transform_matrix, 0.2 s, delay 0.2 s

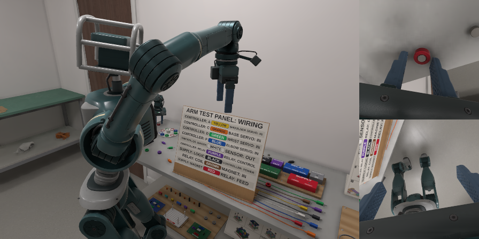R 393 -137 485, 0 0 -100, 0 -100 0, 110. L 122 826 22, -2 17 -99, -98 -17 -1, 35. Base. Camera 229 -815 701, 3 93 -37, 100 -4 0
right matrix: 1.000 0.000 0.001 0.393 0.000 -1.000 -0.001 -0.137 0.001 0.001 -1.000 0.485; gripper: 0.110
left matrix: 0.172 -0.985 -0.021 0.122 -0.970 -0.173 0.170 0.826 -0.171 -0.009 -0.985 0.022; gripper: 0.035
base: 0.000 0.000 0.000

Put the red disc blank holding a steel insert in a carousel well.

left matrix: 0.173 -0.985 -0.021 0.122 -0.970 -0.174 0.170 0.825 -0.171 -0.009 -0.985 0.018; gripper: 0.001
